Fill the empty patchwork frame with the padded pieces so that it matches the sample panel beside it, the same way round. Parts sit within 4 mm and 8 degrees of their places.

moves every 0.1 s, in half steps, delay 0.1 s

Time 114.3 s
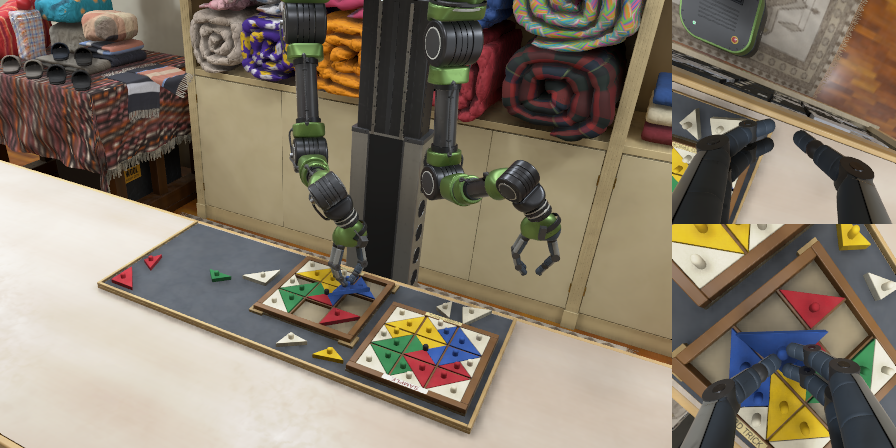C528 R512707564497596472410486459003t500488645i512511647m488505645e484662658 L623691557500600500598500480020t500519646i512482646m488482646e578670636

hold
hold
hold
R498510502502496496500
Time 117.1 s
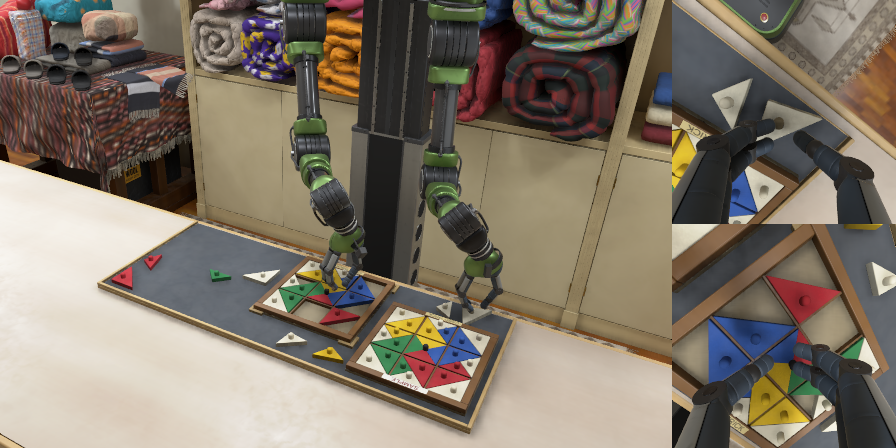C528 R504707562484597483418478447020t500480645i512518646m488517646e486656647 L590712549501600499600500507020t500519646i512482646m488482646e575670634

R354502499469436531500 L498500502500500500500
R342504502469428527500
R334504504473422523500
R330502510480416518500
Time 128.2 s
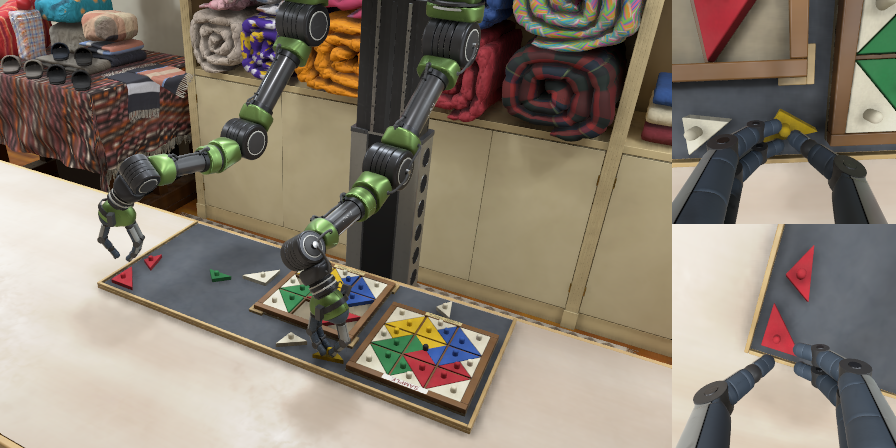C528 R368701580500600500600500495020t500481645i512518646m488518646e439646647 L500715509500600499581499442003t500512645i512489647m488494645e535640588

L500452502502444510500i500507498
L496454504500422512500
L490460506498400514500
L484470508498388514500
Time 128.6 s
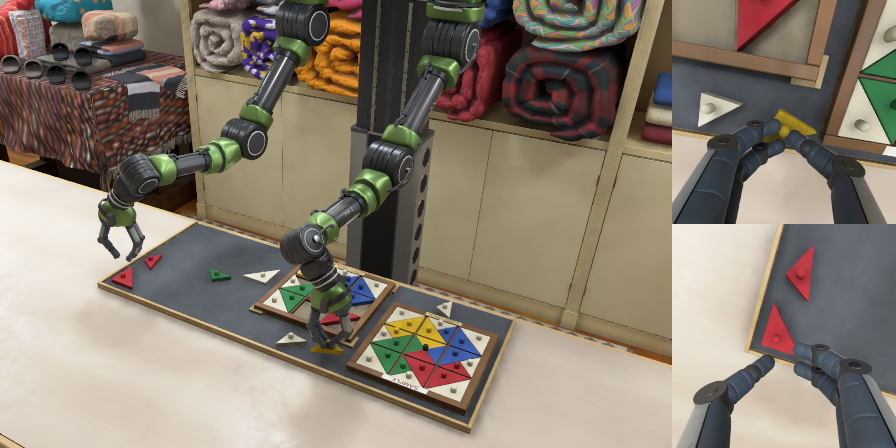C528 R368701579500600500600500495020t500481645i512518646m488518646e439646647 L499709509495600500594504466002t500511645i512488647m488495645e534637586

L476478513496380514500
L472484519492378512500
L467492527490376508500
L463496535490376504500
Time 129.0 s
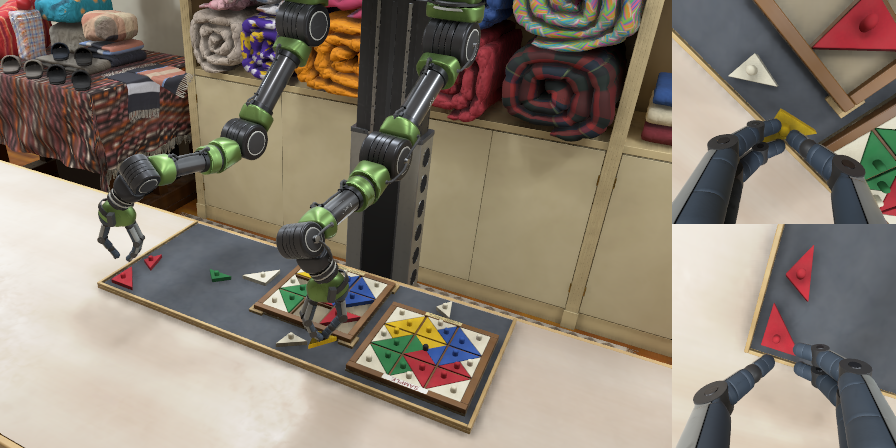C528 R368701579500600500600500495020t500481645i512518646m488518646e439646647 L495705510490599491594513532002t500511645i512489648m488495645e532629580

L459500543494376500500
L459502553498376498500
L459502565502376494500
L462502579506376492500
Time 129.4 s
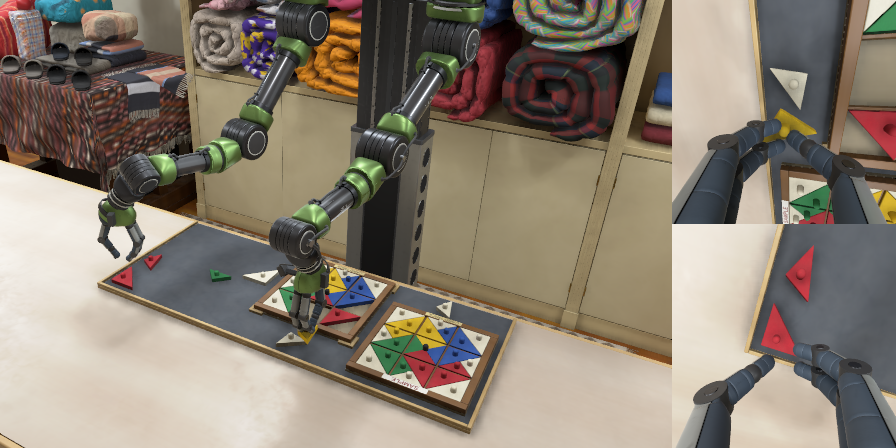C528 R368701580500600500600500495020t500481645i512518646m488518646e439646647 L488704516499598482549517586002t500511645i512489647m488495645e529627580

L464502597512380492500
L471500613514386494500
L481496632516398496500
L493494646516410496500
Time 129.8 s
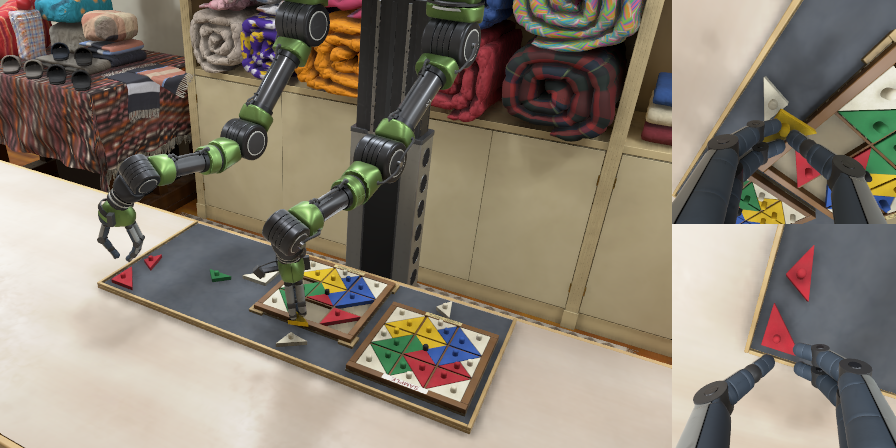C528 R368701579500600500600500495020t500481645i512518646m488518646e439646647 L481705531514599491481512598002t500511645i512489648m488495645e530635587

L506492658516428498500
L516494658516444498500
L521502650516460498500
L523514634516472498500
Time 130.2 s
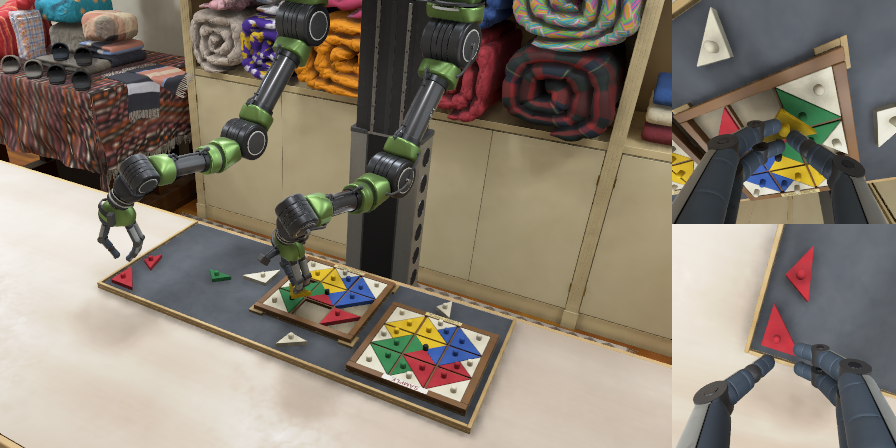C528 R368701580500600500600500495020t500481645i512518646m488518646e439646647 L480703557516598507440505580002t500511645i512489648m488495645e539653604

L520528608516484498500
L516536578514490498500
L511530546
hold
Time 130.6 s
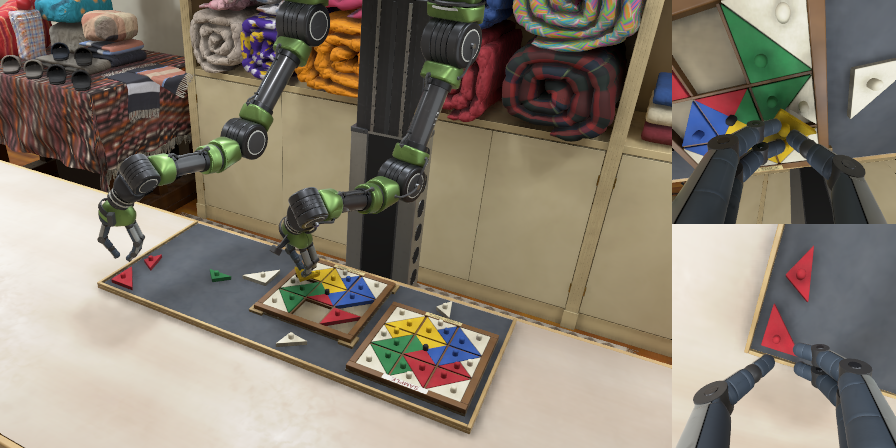C528 R368701580500600500600500495020t500481645i512518646m488518646e439646647 L484706577516597517430499571002t500511645i512489648m488495645e547661616

hold
hold
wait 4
L504502498
hold
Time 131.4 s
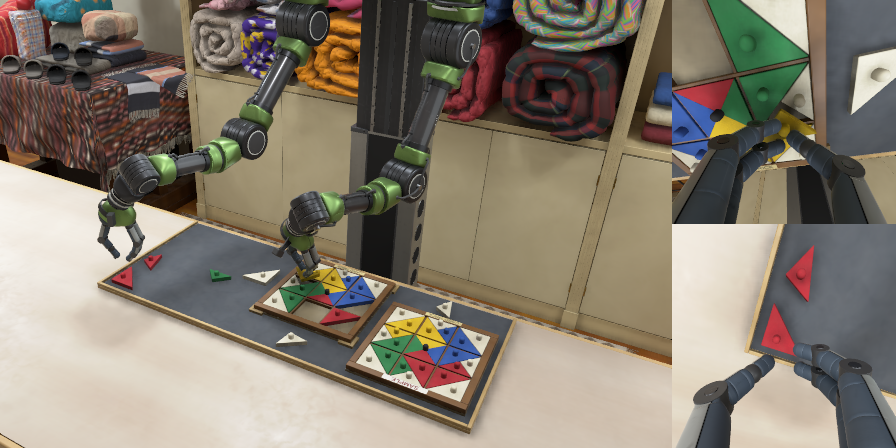C528 R368701580500600500600500495020t500481645i512518646m488518646e439646647 L484708580517597519429498571002t500511645i512489648m488495645e548662618

hold
L502500502
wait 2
L500506502500502502500
L500512500502504504500
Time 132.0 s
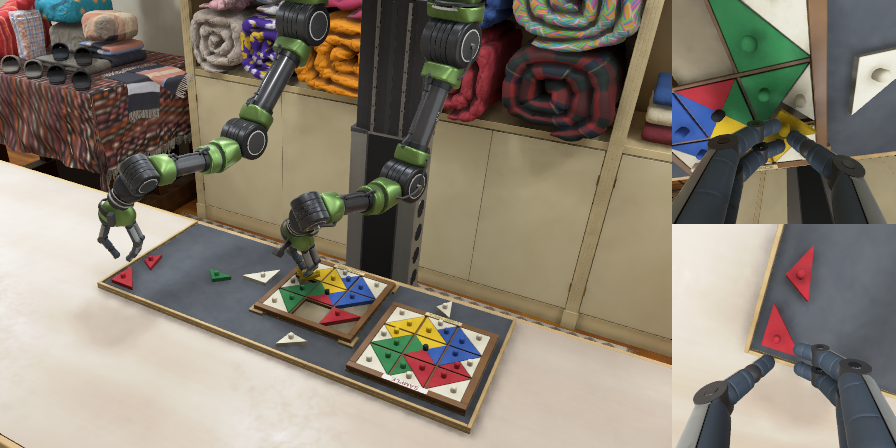C528 R368701580500600500600500495020t500481645i512518646m488518646e439646647 L484708579517597519429498571002t500511645i512489648m488495645e548662618

L496514494t500497499i500508497
L496512490498502504500
L498514494486500508500
L504518504474500515500
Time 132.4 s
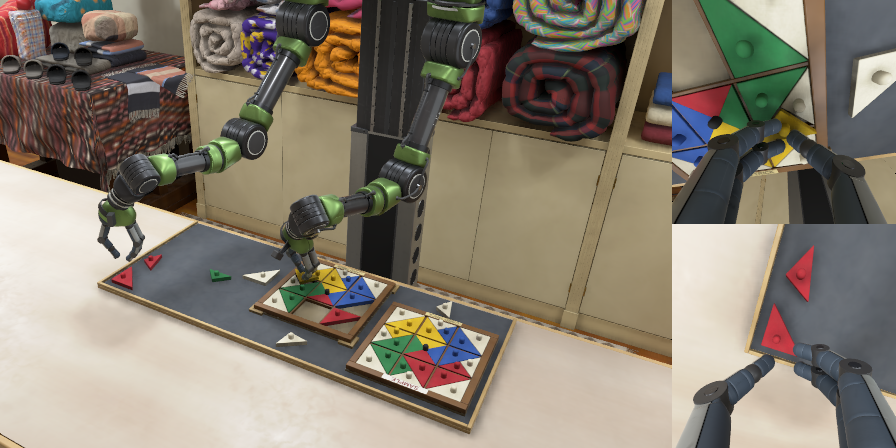C528 R368701580500600500600500495020t500481645i512518646m488518646e439646647 L483710578515597520431496572003t500512645i512489647m488495645e548662617

L510520516462500521500
L512520520459500523500
L510514516468500517500
hold
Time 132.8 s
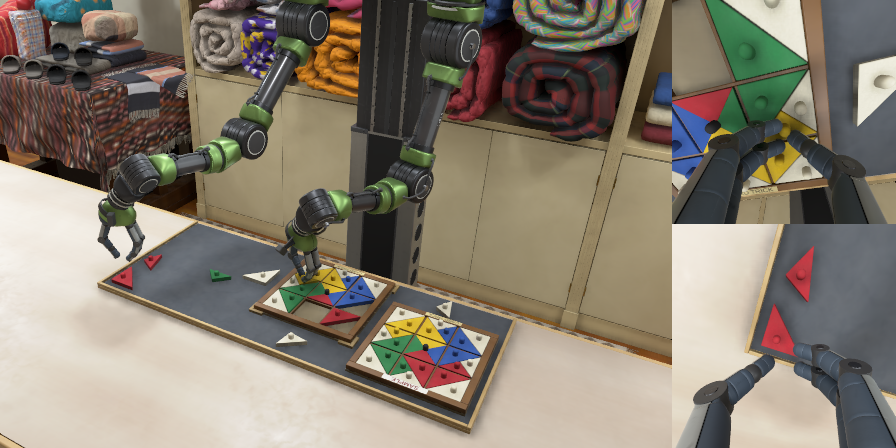C528 R368701580500600500600500495020t500481645i512518646m488518646e439646647 L484713580506600502431502572003t500512646i512490647m488495645e555666626

hold
hold
hold
hold
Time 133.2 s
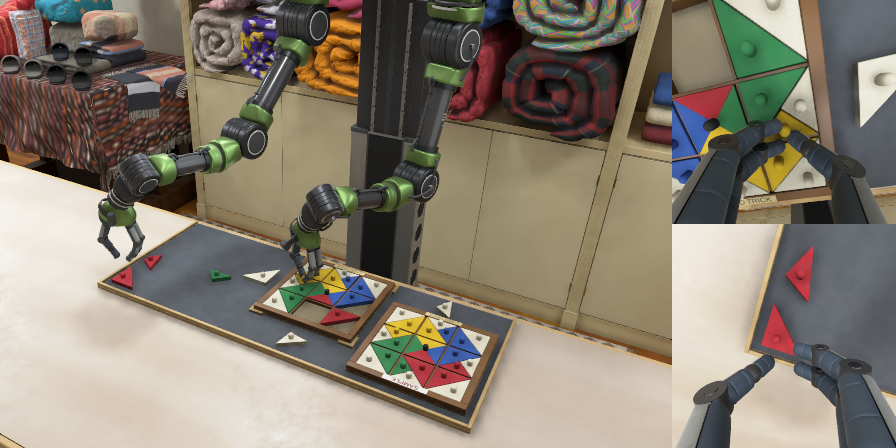C528 R368701580500600500600500495020t500481645i512518646m488518646e439646647 L484714580502600495430505572003t500512646i512489647m488495645e559668629

L502502502t500498499i500503499
L502504502t500501500i500501500
Lt500502500i500499500m500498500
L502502502500498500500t500503500i500497500m500497500
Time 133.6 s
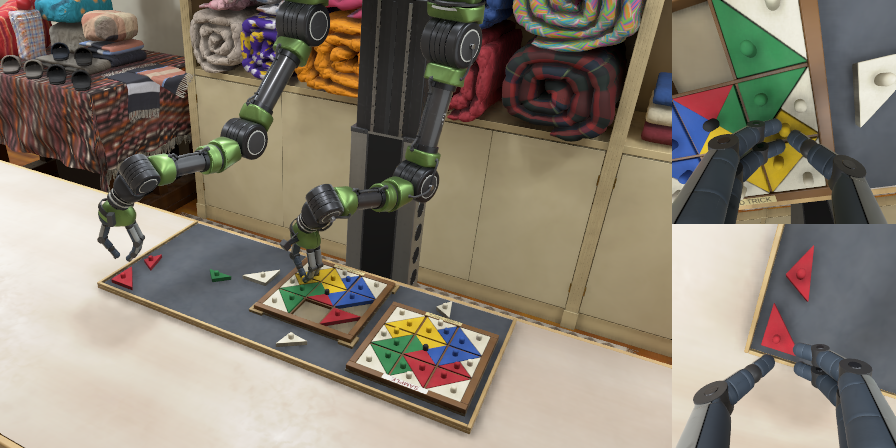C528 R368701580500600500600500495020t500481645i512518646m488518646e439646647 L484714580502600495430505572003t500513645i512489648m488495645e559668629

L498488502500494500500t500504500i500496499m500495500
L492472504502488502500t500507500i500493499m500491500
L472462507502480502500t500505500i500495499m500491501
L452462511504474502500i500497500m500493501
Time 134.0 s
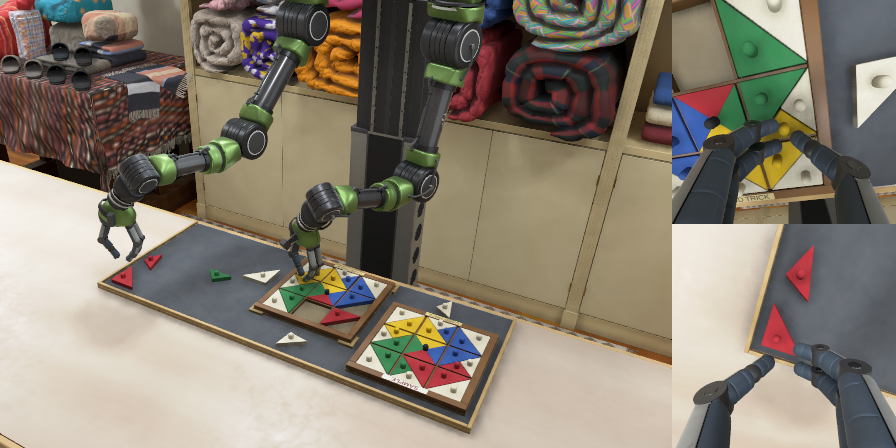C528 R368701579500600500600500495020t500481645i512518646m488518646e439646647 L484712580502600495428505570012t500517645i512485647m488490645e559668629

L428474516504470502500m500496501
L414488518504468502500t500499500
L406504520502470502500t500499500m500498501
L406516522502470502500
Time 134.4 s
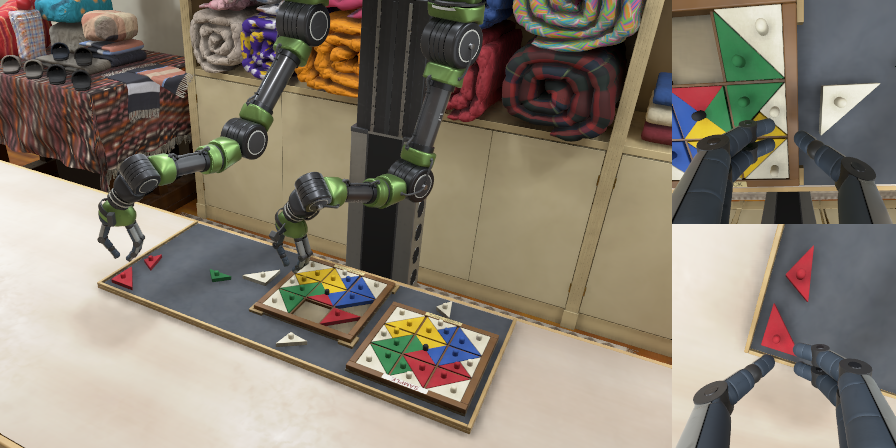C528 R368701580500600500600500495020t500481645i512518646m488518646e439646647 L473707582502600498418503557020t500520645i512482647m488483646e554666627

L420528520502474504500
L438534515502478504500
L464528509
hold
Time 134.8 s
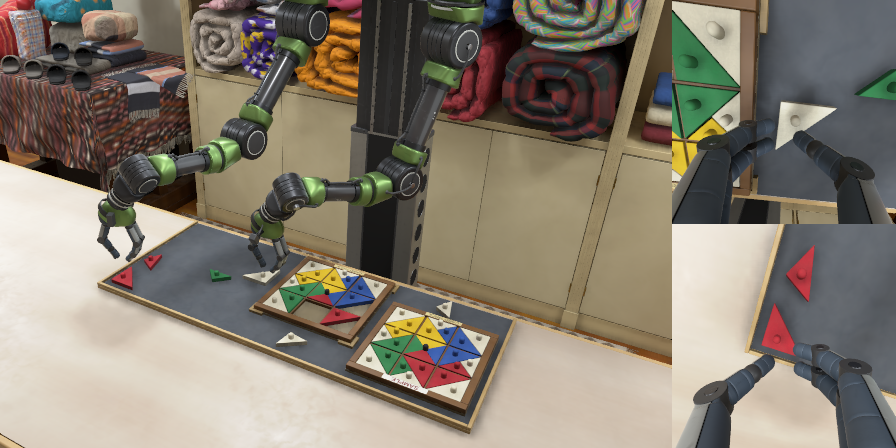C528 R368701580500600500600500495020t500481645i512518646m488518646e439646647 L459710586501600500410501543020t500519645i512482647m488482647e546664626

L498504502500498502500
hold
hold
hold
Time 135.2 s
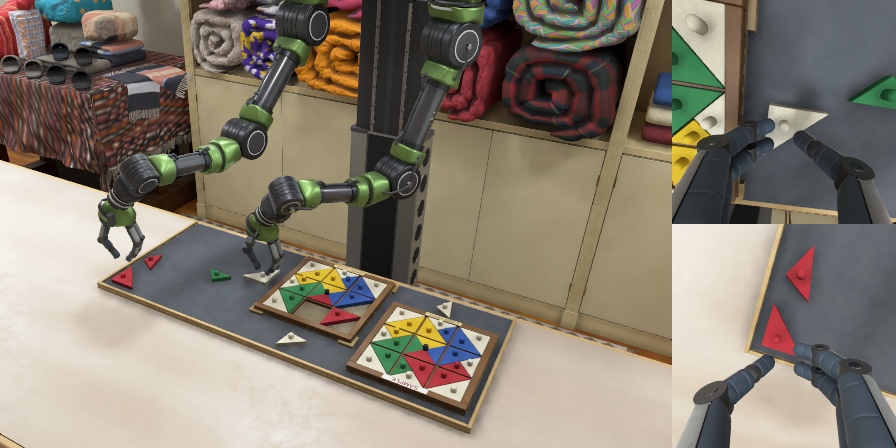C528 R368701580500600500600500495020t500481645i512518646m488518646e439646647 L456712586500600500409500541020t500519645i512482647m488482647e545663626

L504514500t500495500i500505500m500505500
L504524500
L504524500t500495500i500506500m500505500
Lt500495500i500506500m500505500
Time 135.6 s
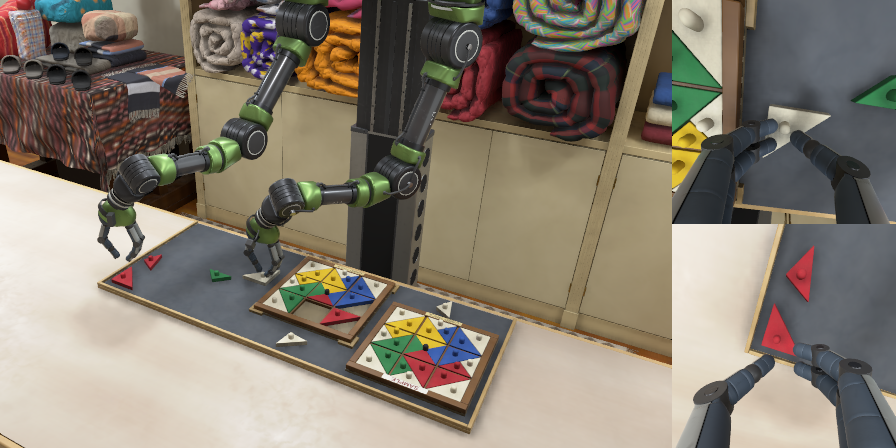C528 R368701580500600500600500495020t500481645i512518646m488518646e439646647 L456714586500600500409500541012t500515645i512486647m488486647e546663626

Lt500495500i500506500m500505500
Lt500501500i500501500m500506500
Lm500506500
Lt500498499i500503498m500501499
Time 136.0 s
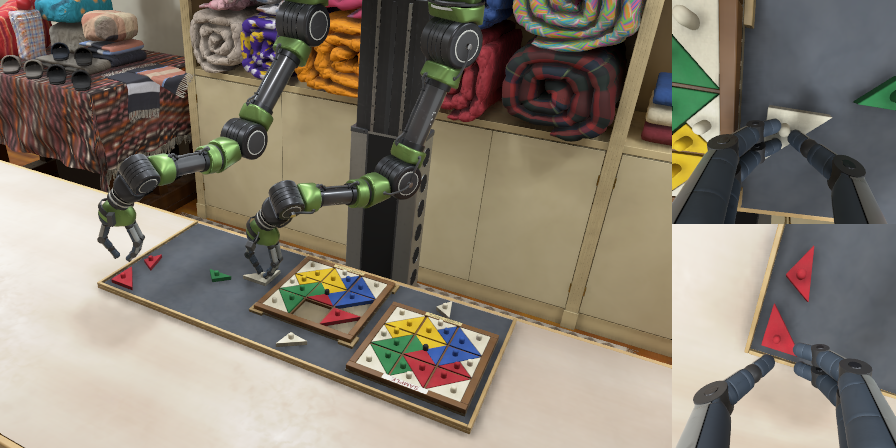C528 R368701580500600500600500495020t500481645i512518646m488518646e439646647 L456715586500600500409500541006t500513646i512488648m488492647e546663626

Lt500493498i500505498m500502498
L502498502t500492498i500506498
L506476498t500494498
L516452490
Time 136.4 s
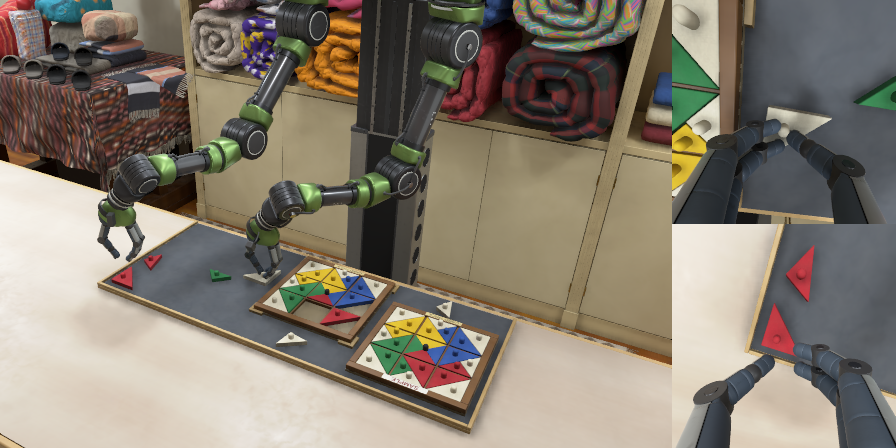C528 R368701580500600500600500495020t500481645i512518646m488518646e439646647 L456715586500600500409500541003t500511645i512488647m488494645e546664626

L539436463500498500500i500507498
L567436436502496500500
L592446412504496500500
L608456396506496500500
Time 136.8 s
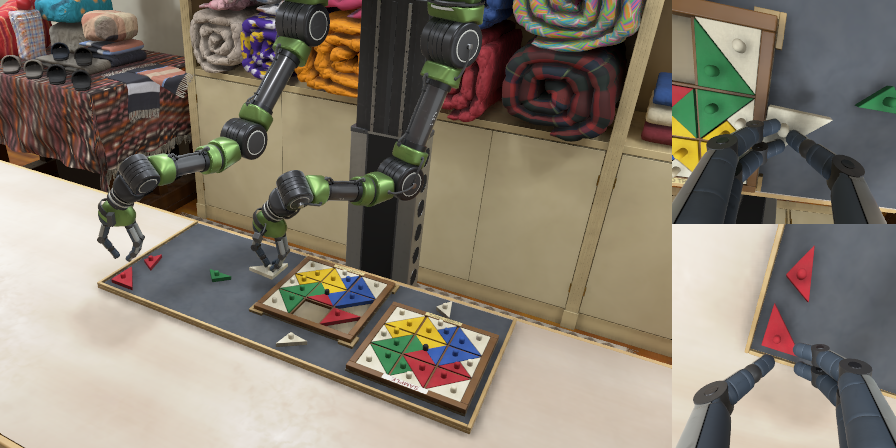C528 R368701580500600500600500495020t500481645i512518646m488518646e439646647 L463705579500600500408500539002t500511645i512488648m488494645e547664625

L615470387508496500500
L617480383508496500500
L619492381510496500500
L619502381510496500500
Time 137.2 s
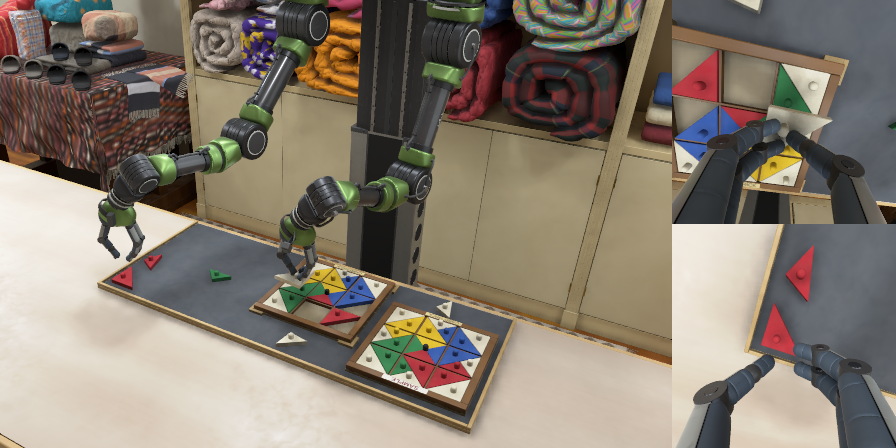C528 R368701579500600500600500495020t500481645i512518646m488518646e439646647 L482700560500600505407498537002t500511645i512488648m488494645e552663618

L619514383510496500500
L614524389510496500500
L596536408510496500500
L572544430510498500500
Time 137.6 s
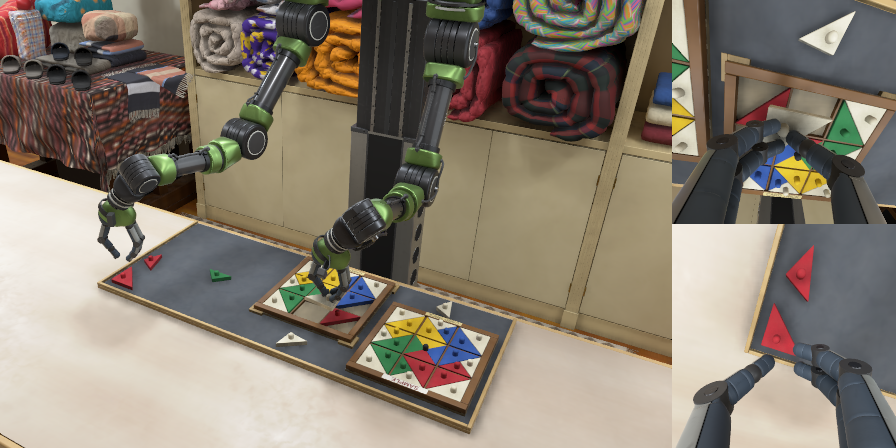C528 R368701579500600500600500495020t500481645i512518646m488518646e439646647 L502702540499599512406495535002t500511645i512488648m488494645e556660607

L541536461
hold
L504506498
hold
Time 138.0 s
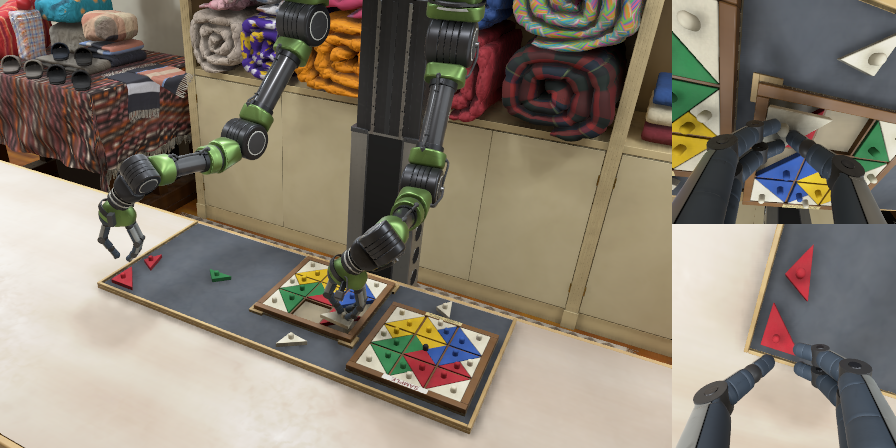C528 R368701579500600500600500495020t500481645i512518646m488518646e439646647 L509707533499599515406494534002t500511645i512488648m488494645e558657600

hold
hold
hold
L500512502500502500500
L500522502500506502500
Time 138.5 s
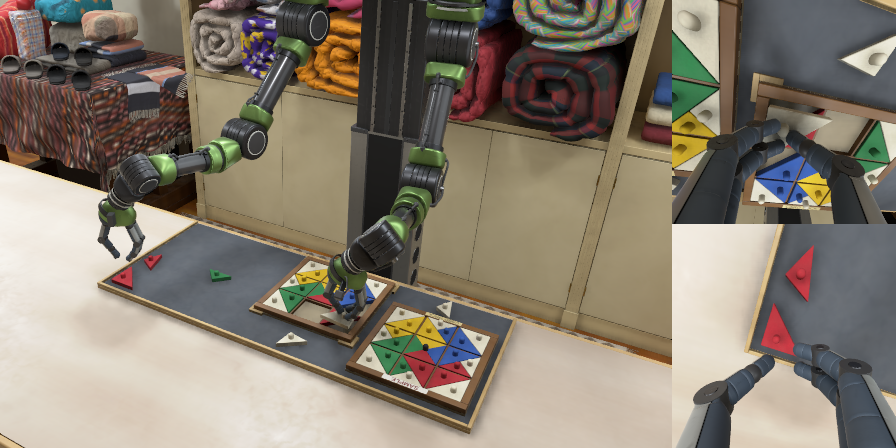C528 R368701579500600500600500495020t500481645i512518646m488518646e439646647 L509707533499599515406494534002t500511645i512488648m488494645e558657600

L500524496t500497499i500508497
L504518490498504502500
L504514494490500498500
L502516502480500494500
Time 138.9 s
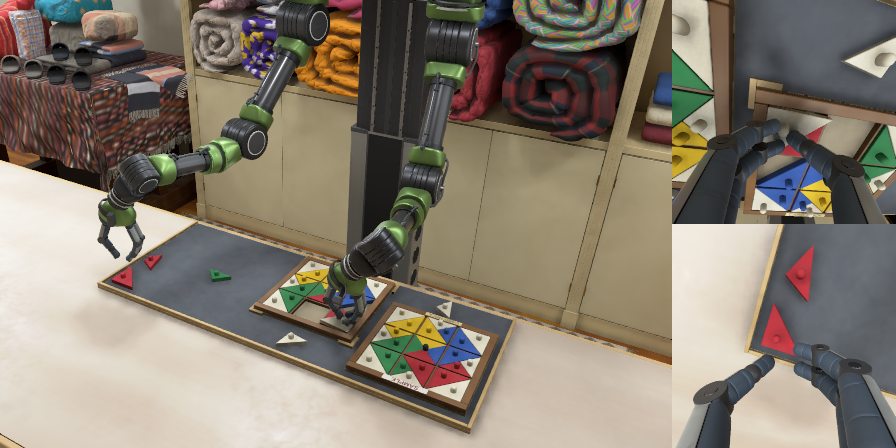C528 R368701579500600500600500495020t500481645i512518646m488518646e439646647 L509711532499599515407493537003t500511645i512488647m488494645e558656599

L498520510470500491500
L498520512468500491500
L498514508476500493500
hold
